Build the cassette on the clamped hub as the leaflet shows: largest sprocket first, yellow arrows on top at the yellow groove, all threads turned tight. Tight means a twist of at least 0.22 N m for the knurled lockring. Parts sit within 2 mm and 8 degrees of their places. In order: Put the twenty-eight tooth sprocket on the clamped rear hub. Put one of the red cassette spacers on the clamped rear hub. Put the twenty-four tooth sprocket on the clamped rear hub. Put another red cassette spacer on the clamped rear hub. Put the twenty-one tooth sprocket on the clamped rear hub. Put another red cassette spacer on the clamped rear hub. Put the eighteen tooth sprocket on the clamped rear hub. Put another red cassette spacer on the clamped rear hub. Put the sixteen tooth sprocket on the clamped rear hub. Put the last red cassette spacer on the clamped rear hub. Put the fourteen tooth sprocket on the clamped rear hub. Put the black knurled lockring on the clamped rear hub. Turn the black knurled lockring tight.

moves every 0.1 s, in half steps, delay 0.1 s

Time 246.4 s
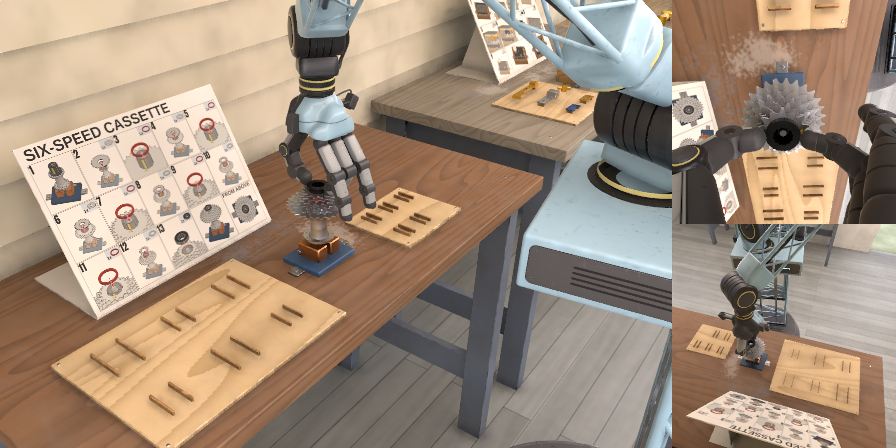C531 R491645522500600500578500438038t500468657i530596676m500529660r470595676e523512430

R500498500500412500500t500495501i500508496m500507499r500509496
R499500502500406500500t500496501i500518490m500507500r500519490e519460540
R499500502500404500500i500520488m500504500r500522486
R500500500500404500500i500518488m500501500r500518487
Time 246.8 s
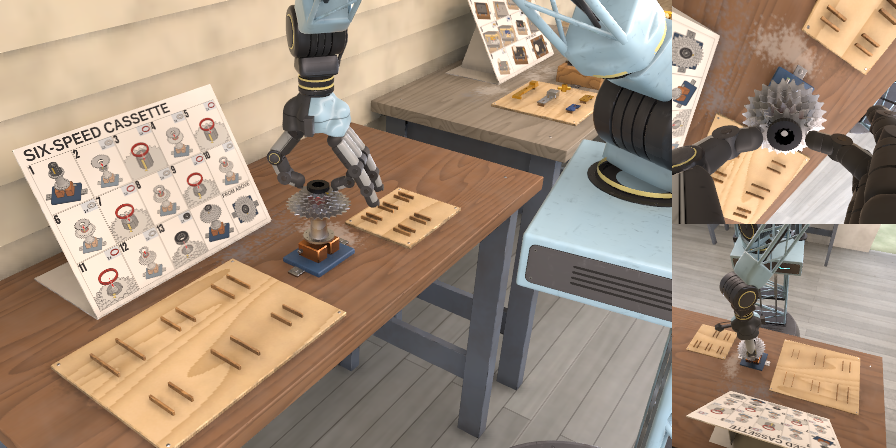C531 R491645522500600500600500491048t500464658i530607670m500535660r470608670e526506436

R499498502499402502500i500512491e526460545
R500498500499400502500i500508494r500507494
R498500499501400503500i500504496r500504496
R500500500502400501500r500503497
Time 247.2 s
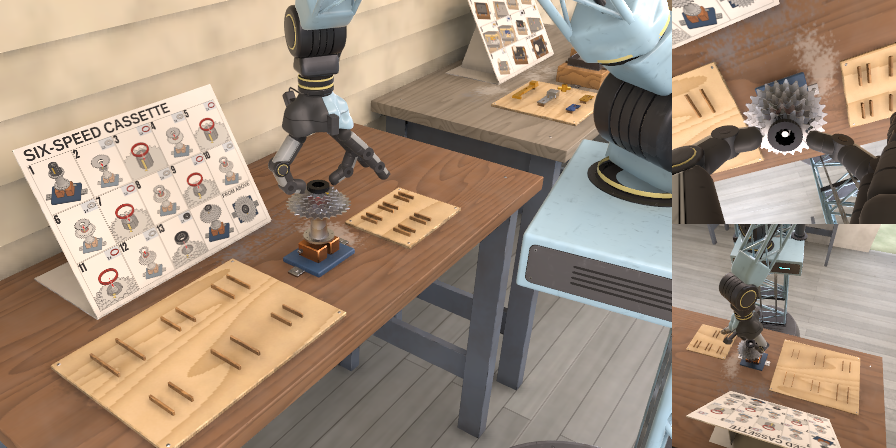C531 R491645522500600500575500566048t500464658i530623658m500535660r470623658e532496449

R499498502500400500500i500501499
R498498499500398500500e522474548
R500500500499398502500i500501499
R500500500500396500500
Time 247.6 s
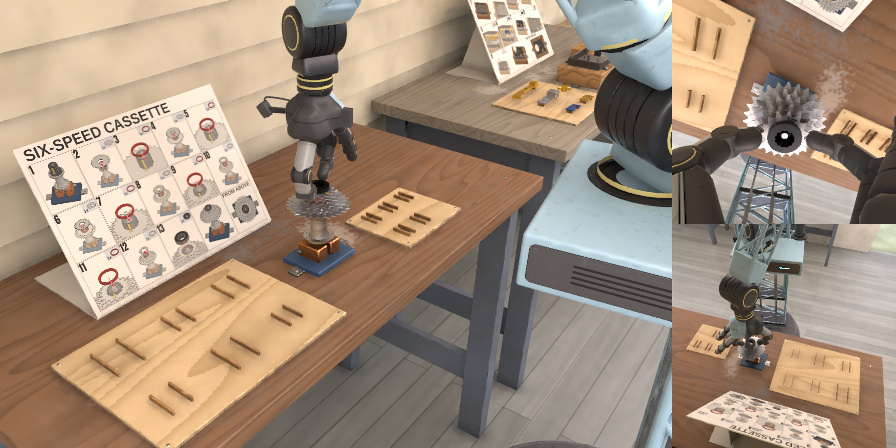C531 R491645522500600500511500599048t500464658i530624657m500535660r470624657e537490459

R500498500500396500500
R500498500500398500500e522482543
R501498498499398502500
R501500498500396500500
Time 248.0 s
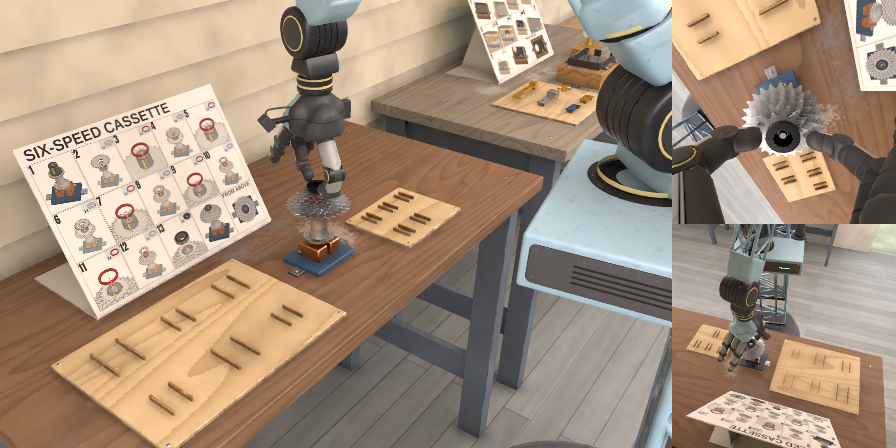C531 R491645522500600500447500585048t500464658i530625657m500535660r470624657e541487467

R502500501500396500500
R500500500500398500500e517490539
R502498501500398500500
R502500501500396500500
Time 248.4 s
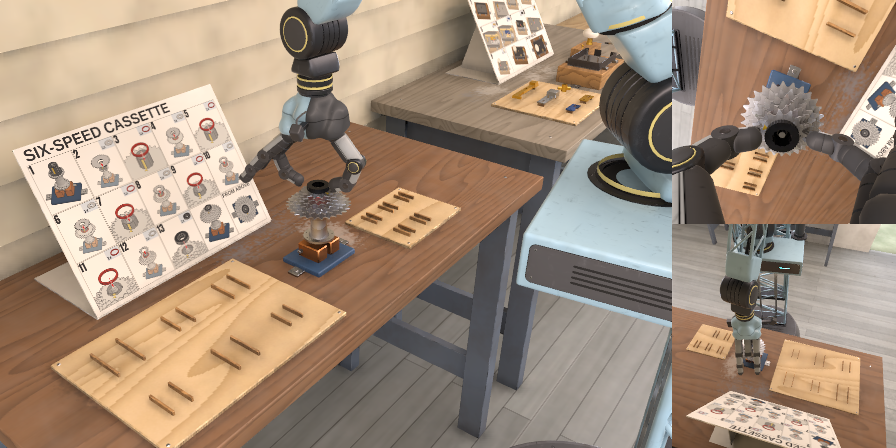C531 R491645522500600500403500526048t500464658i530625657m500535660r470624657e545484476

R502500501500396500500
R502500501500398500500
R501498498500398500500e515494533
R502500501500398500500
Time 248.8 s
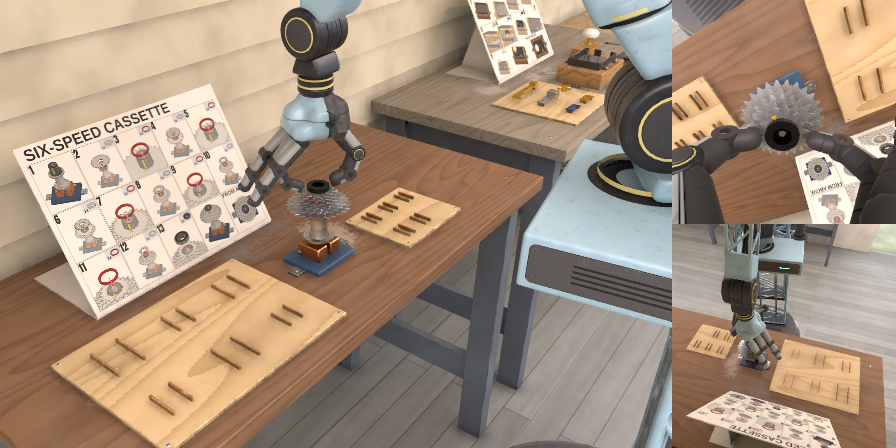C531 R491645522500600500412500452048t500464658i530625657m500535660r470624657e549482484

R502500501500396500500
R501500503500396500500
R502498501500398500500
R502500501500424500500e512500523
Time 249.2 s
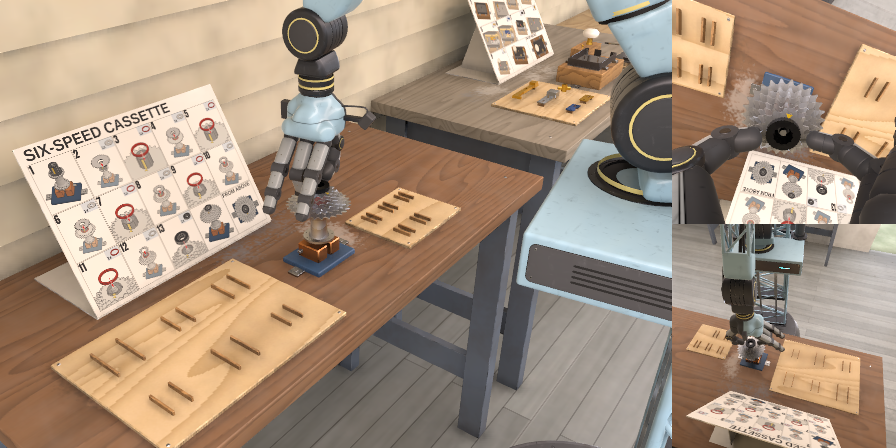C531 R491645522500600500478500402048t500464658i530625657m500535660r470624657e554481494

R500500500500464500500
hold
Rm500499500
Rt500503500m500496500
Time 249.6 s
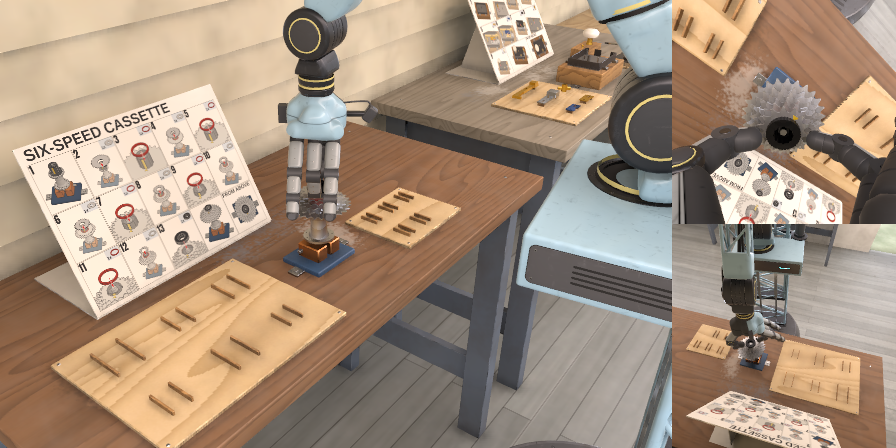C531 R491645522500600501494501400048t500464658i530625657m500535660r470624657e554481495

Rt500504500m500495500
Rm500495500
Rt500503500m500495500
Rt500506500m500495500
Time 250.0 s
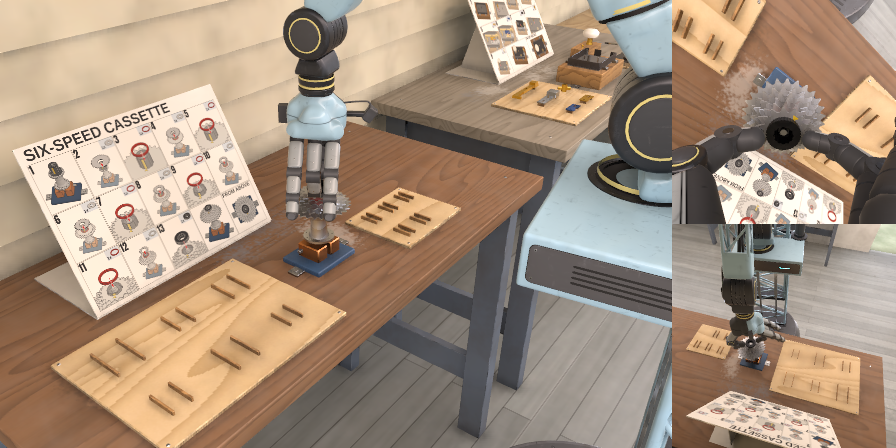C531 R491645522500600500494500400040t500467658i530625657m500530660r470624657e554481495

Rm500496500
Rm500501500
Rt500502498i500499501m500495498r500499501
R500500500498526499500t500501498i500497503r500498502
R501500498498566499500i500496503m500494498r500497503
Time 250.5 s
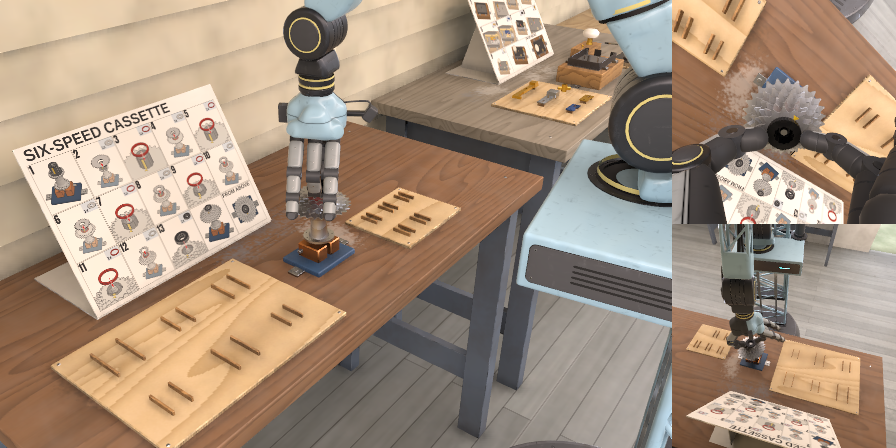C531 R491645522500600500494500400035t500470658i530625657m500528660r470624657e554481495

R501502498500594500500t500502500i500495504m500495499r500496503
R498502499500604500500i500496504r500495504
R498502499500604500500t500503500e480504458
R498502499500604500500t500503499i500497502r500498502
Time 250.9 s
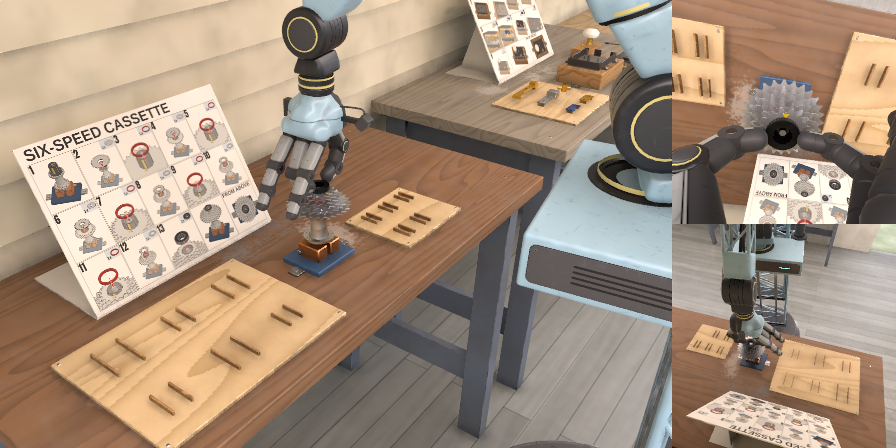C531 R491644522500600500432500427032t500470658i530620661m500525659r470619661e551482487

R498502499500604500500i500500499
R498502499500604500500i500501499r500499501
R498502499500604500500i500500501
R498504499500604500500e478510457
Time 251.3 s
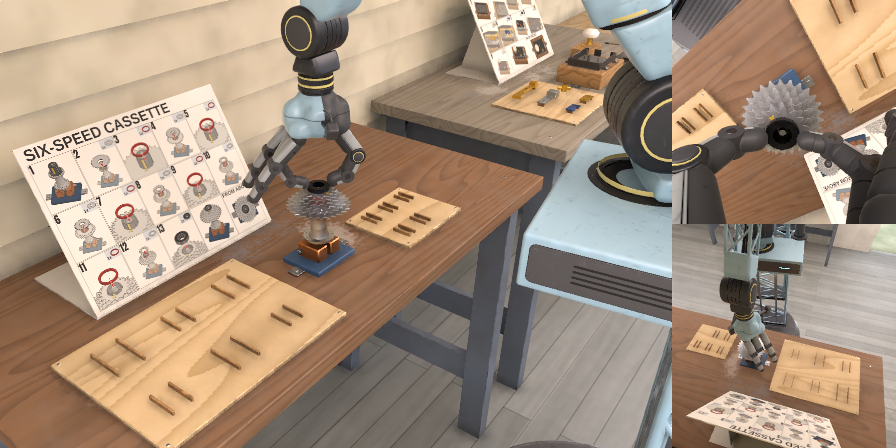C531 R491644522500600500400500493032t500470658i530619661m500525659r470618663e547483480

R498504499500604500500
R498502499500604500500i500500499
R499502497500604500500
R498504499500604500500i500500499e474518451
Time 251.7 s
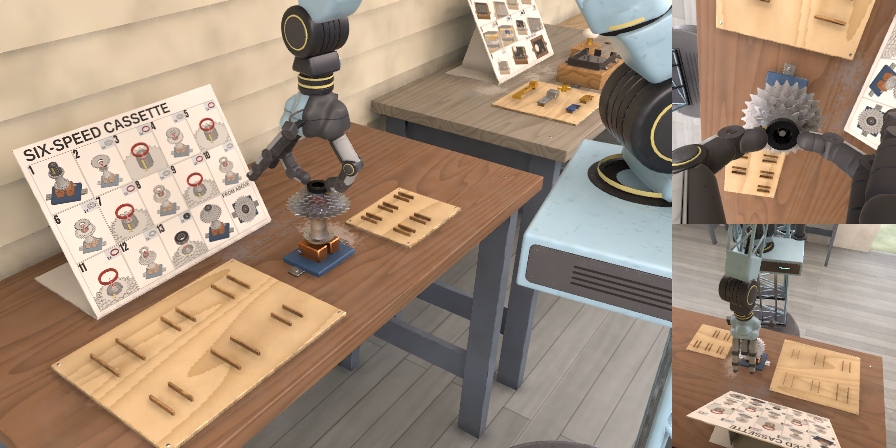C531 R491644522500600500417500556032t500470658i530617664m500525659r470617663e544484473

R498504499500604500500t500504499i500499501m500496499r500499501
R498504499500604500500
R500504500498604499500i500497502m500494499r500497502
R500504500499604497500e471526447
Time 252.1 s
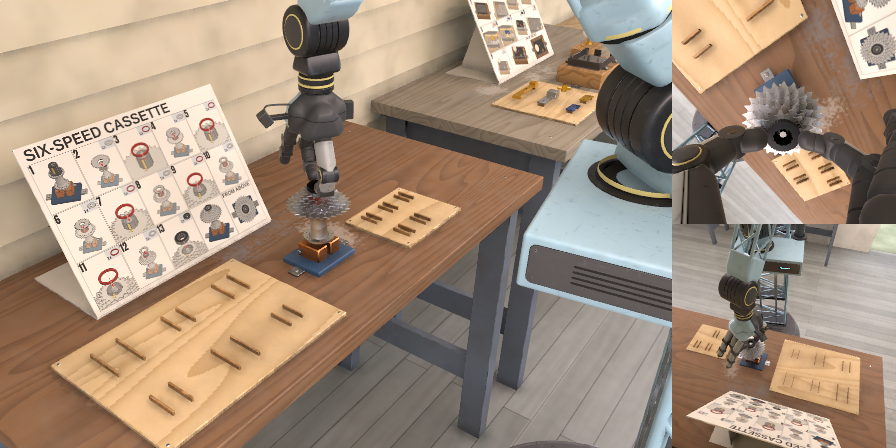C531 R491644522499600500478500598032t500470658i530617663m500526659r470617663e540487464

R501504498499604497500t500505498i500497502m500492498r500497502
R501504498501604498500
R501504498500602500500t500505498i500498502m500490497r500498502e472534445
R501504498500600500500t500506497i500498502m500489496r500498502
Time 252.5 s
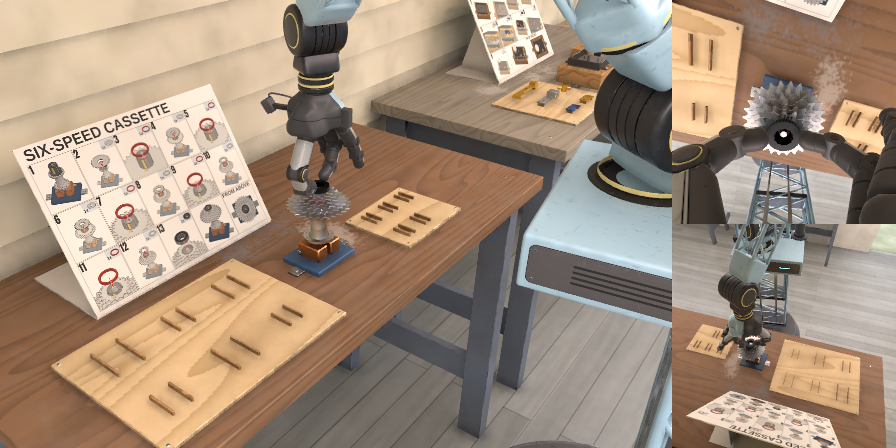C531 R491644523500600500559500580032t500471658i530613666m500526659r470613666e533494450

R502504496500600500500i500497502m500488496r500497502
R500504496498600499500t500507497i500497502m500487495r500498501
R500506496498598499500e470544451
R500506496499596497500i500498501m500486495r500498501
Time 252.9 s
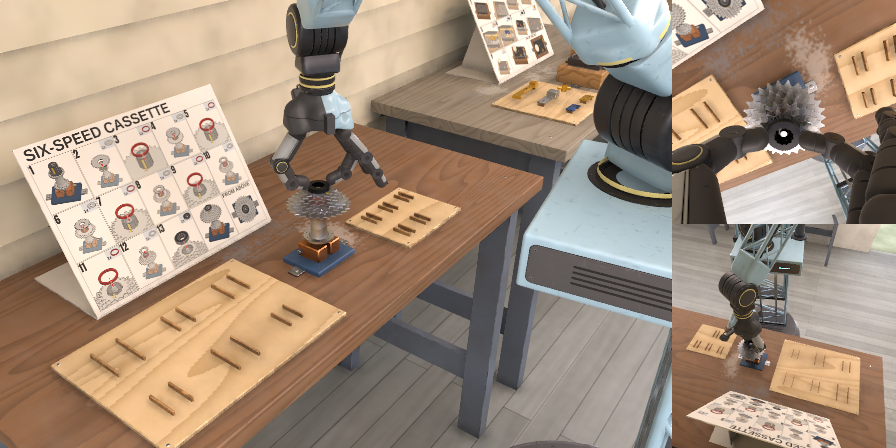C531 R491644523500600500598500521032t500471658i530610668m500526659r470611668e528502440

R500504496501596498500t500508496i500498501m500485494r500497502
R500504496500594500500i500498502m500484494r500497502
R500506496500592500500e475546458
R498506495498578499500t500509496i500497502m500483493r500497501
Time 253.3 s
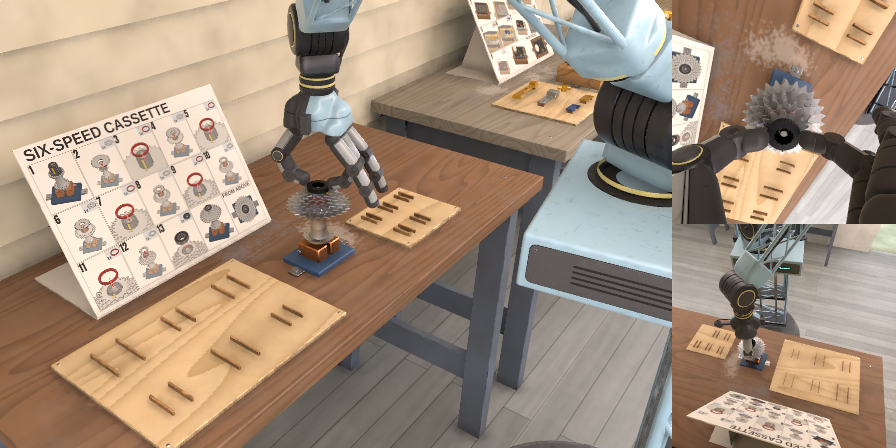C531 R491644523500600500592500461032t500471658i530609669m500526659r470608669e525508434

R497504497501544498500t500510495i500499500r500497501
Rt500511495m500482492r500498501
R497504497500500500500i500498501m500481492r500498501
Rt500512494i500496502m500481491
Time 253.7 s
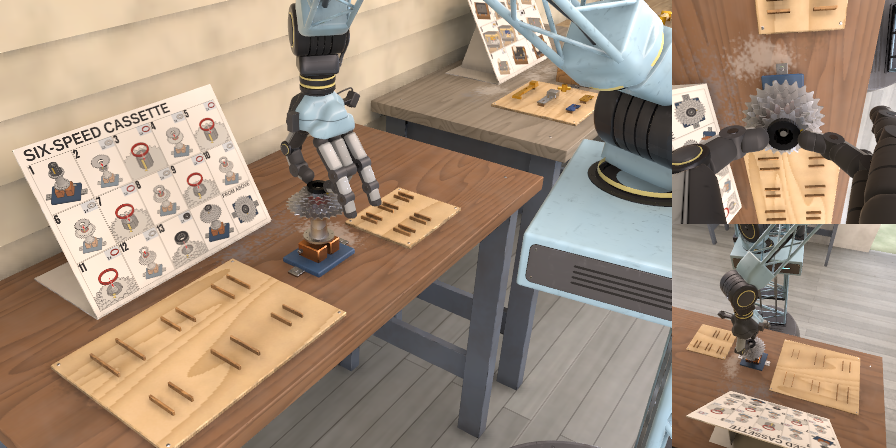C531 R491644522500600501572500431032t500471658i530607670m500526659r470605671e522514429

Rt500507497i500498501m500488495r500499501
Rt500501499i500501499m500498499r500501500
Rt500499500i500503498m500501500r500501499
hold
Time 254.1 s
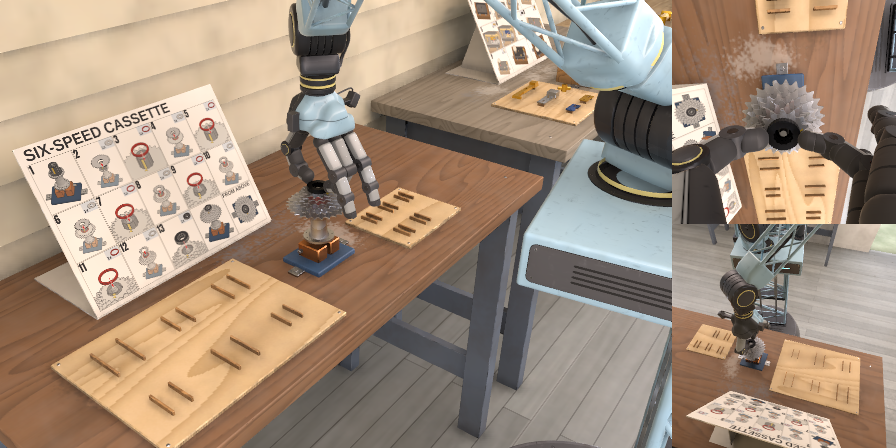C531 R491644522500600501572501431032t500471658i530605671m500526659r470604671e522513429

Rt500498500
Rm500502500
Rt500495501m500505501
Rt500493501i500508495m500509501r500509495
Rt500494500i500511493m500507501r500511493
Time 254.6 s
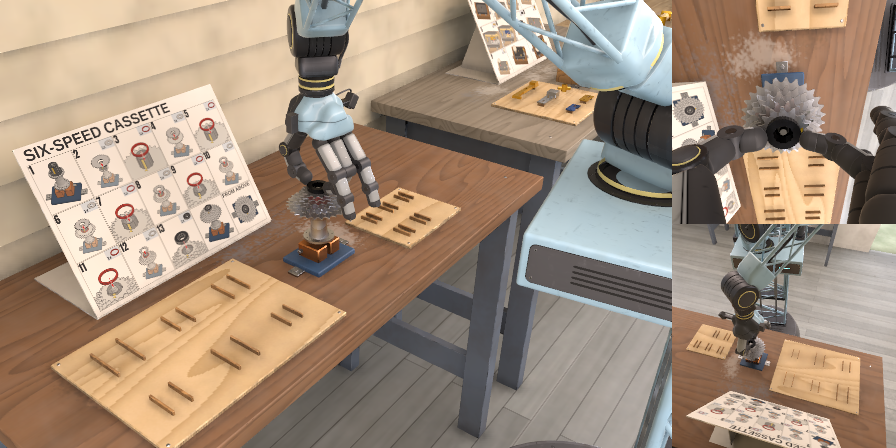C531 R491645522500600500573500431036t500469658i530607670m500528659r470605671e522514429

Ri500512492m500504500r500512492
Ri500510492m500501500r500510493
Ri500507494r500508494
R502500501500486500500i500505496r500506495
